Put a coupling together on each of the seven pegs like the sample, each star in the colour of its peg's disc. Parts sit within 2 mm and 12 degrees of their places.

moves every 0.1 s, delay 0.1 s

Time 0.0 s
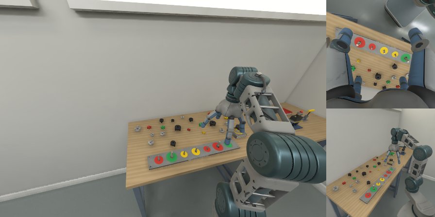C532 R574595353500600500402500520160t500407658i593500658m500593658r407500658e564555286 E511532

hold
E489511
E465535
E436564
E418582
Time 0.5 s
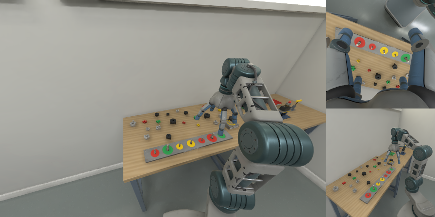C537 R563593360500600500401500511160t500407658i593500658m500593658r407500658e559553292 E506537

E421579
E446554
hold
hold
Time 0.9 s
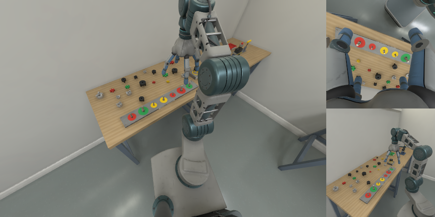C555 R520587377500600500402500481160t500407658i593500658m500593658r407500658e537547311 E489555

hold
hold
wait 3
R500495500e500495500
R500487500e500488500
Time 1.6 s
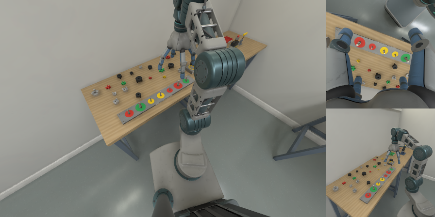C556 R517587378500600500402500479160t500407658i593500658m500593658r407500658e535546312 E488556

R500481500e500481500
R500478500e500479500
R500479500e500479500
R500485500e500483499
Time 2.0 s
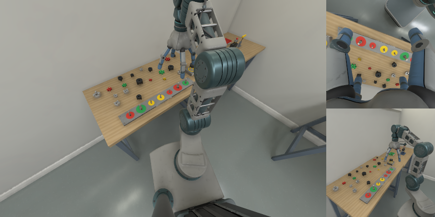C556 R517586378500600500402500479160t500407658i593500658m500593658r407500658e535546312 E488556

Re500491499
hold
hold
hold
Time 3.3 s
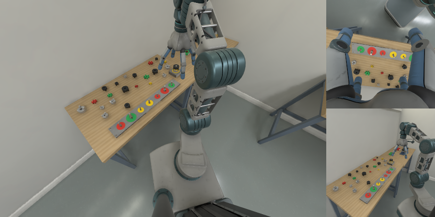C556 R518587378500600500402500479160t500407658i593500658m500593658r407500658e535546312 E488556

B500500468
R499499500 B500500485
R498499500 B506500493
B517500488
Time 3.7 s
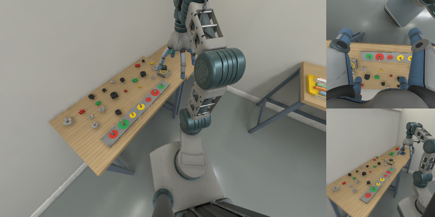C556 R518587378500600500402500479160t500407658i593500658m500593658r407500658e535546312 E488556

B531499474
R501502503 B543498462
R502501502 B551498455
B556498453
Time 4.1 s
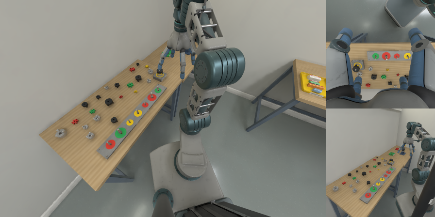C556 R517586378500600500402500479160t500407658i593500658m500593658r407500658e535546312 E488556

B558497451
B557497451
B551498458
B542499467
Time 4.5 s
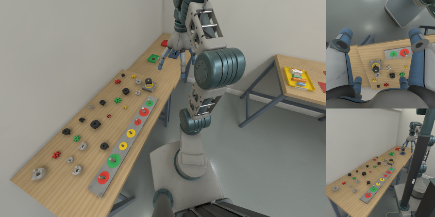C556 R518587378500600500402500479160t500407658i593500658m500593658r407500658e535546312 E488556

B530499475
B517499485
R500499498
B500500503
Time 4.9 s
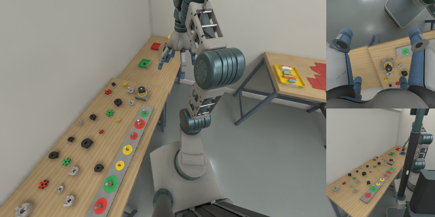C556 R518587377500600500402500479160t500407658i593500658m500593658r407500658e535546311 E488556

B499500504
B500500505
B501500507
B502500510
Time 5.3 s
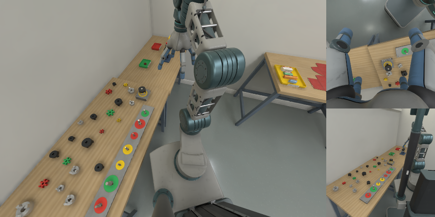C556 R517587378500600500402500479160t500407658i593500658m500593658r407500658e535546312 E488556

B502500511
B502500512
R500500500 B502500513
B503500515
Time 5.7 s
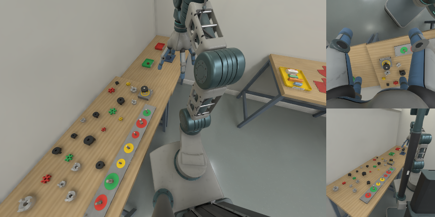C556 R517587378500600500402500479160t500407658i593500658m500593658r407500658e535546312 E488556

B503500515
B503500516
B503500516
B503500517
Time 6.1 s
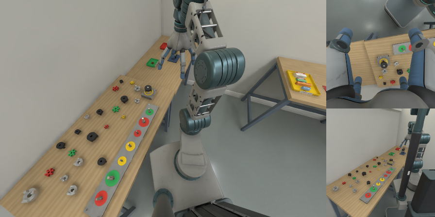C556 R517587378500600500402500479160t500407658i593500658m500593658r407500658e535546312 E488556

B503500517
B503500517
B503500516
B503500516
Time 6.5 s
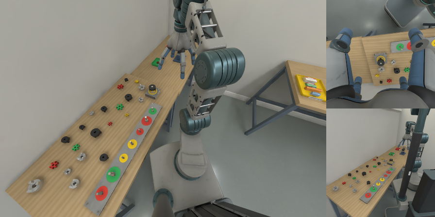C556 R517587378500600500402500479160t500407658i593500658m500593658r407500658e535546312 E488556

B503500515
B502500514
B502500512
B502500511
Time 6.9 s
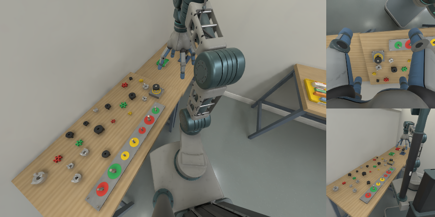C556 R517587378500600500402500479160t500407658i593500658m500593658r407500658e535546312 E488556

B502500509
B502500508
B501500506
B500500505
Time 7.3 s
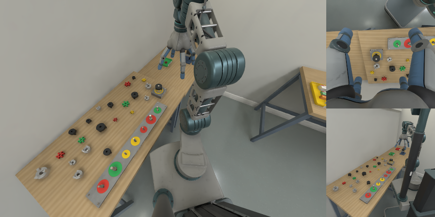C556 R517587378500600500402500479160t500407658i593500658m500593658r407500658e535546312 E488556

hold
hold
hold
hold
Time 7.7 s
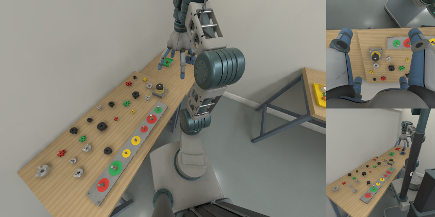C556 R517587378500600500402500479160t500407658i593500658m500593658r407500658e535546312 E488556

hold
hold
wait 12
R496507501500504500500t500509500i491500500m500491500r509500500
R490516502500509500500t500512500i488500500m500488500r512500500
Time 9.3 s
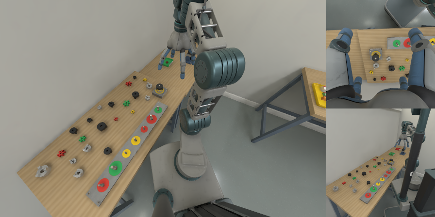C556 R517587378500600500402500479160t500407658i593500658m500593658r407500658e535546312 E488556

R480528504500516500500t500511500i489500500m500489500r511500500
R470539507500524500500t500511499i490500499m500490499r510500499
R460546509500532500500t500511500i489500500m500489500r511500500
R454548510500538500500t500511500i489500500m500489500r511500500
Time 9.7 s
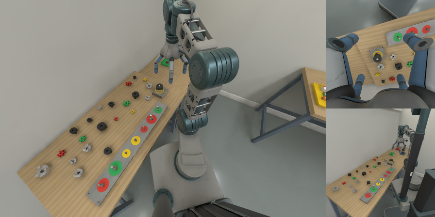C556 R507600380500600500400500508136t500423658i578500658m500578658r422500658e531546312 E488556

R452549510501540500500t500512500i489500500m500489500r511500500
R451549511501541500500t500511500i489500500m500489500r511500500
R451549511501541500500t500511500i489500500m500489500r511500500
R452549511501539501500t500512500i489500500m500489500r511500500
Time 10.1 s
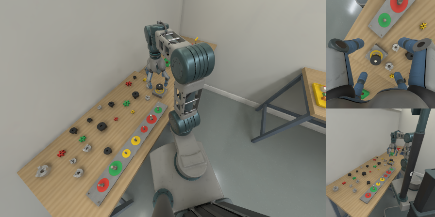C556 R487622385501600499422501563108t500438658i565500658m500565658r435500658e519547319 E488556

R458549509501535501500t500512500i489500500m500489500r511500500
R465549508501529501500t500512500i488500500m500488500r512500500
R476547506501520501500t500512500i488500500m500488500r512500500
R485543504501512501500t500512500i488500500m500488500r512500500
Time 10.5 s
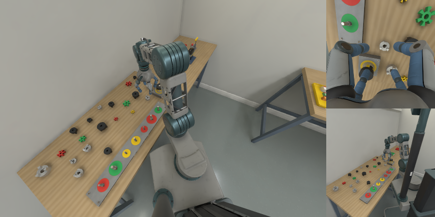C556 R470643388501600499460501592080t500453658i552500658m500552658r448500658e504551329 E488556

R494533502t500506500i487500500m500487500r513500500
R498521501t500506500i493500500m500493500r507500500
R500509500500500500500t500503500i494500500m500494500r506500500
Rt500505499i494500498m500494498r506500498
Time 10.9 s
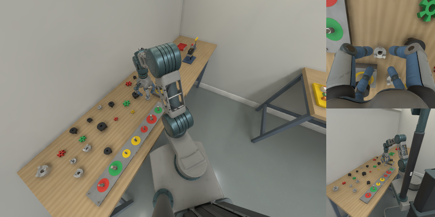C556 R467655389500600500467500594057t500463658i539500658m500539658r461500658e499554335 E488556

R500500500t500511497i483500495m500483495r516500495
Rt500499500i498500500m500498500r502500500
R500501500t500496501i503500501m500503501
R501507500r494500502
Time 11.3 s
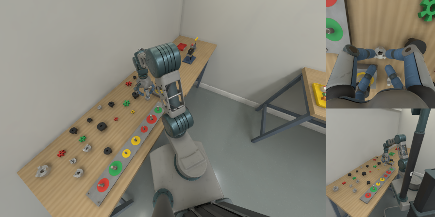C556 R467655389500600500467500594043t500468657i530500656m500530656r469500656e499554335 E488556

R501515500
R501520500500501501500
R501522500
R501519500
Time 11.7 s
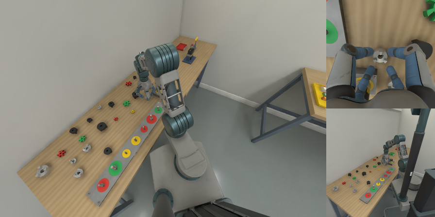C556 R468661389500600500467500594052t500464658i535500657m500535657r465500657e498556337 E488556

R501515499
R500511499
R500507500
R500504500
